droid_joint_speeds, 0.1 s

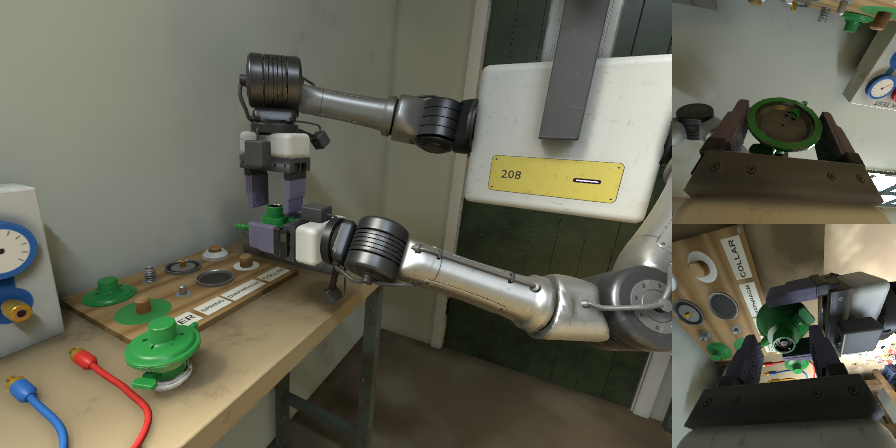R joints 113 67 -111 114 98 -87 43, 457 -357 184, 0 0 -100, -5 100 0, 58. L joints 47 -15 -63 70 91 -24 -52, 457 -355 140, 5 -100 0, 100 5 0, 78. Torso joints 256. Base. Camera 842 -6 294, -82 -51 -27, -53 84 4

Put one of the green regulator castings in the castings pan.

[-0.02, 0.02, -0.01, 0.03, -0.03, 0.02, 0.01, 0.38, 0.00, 0.00, 0.00, 0.00, 0.00, 0.00, 0.00, 0.27, 0.000, 0.000, 0.000, 0.00]
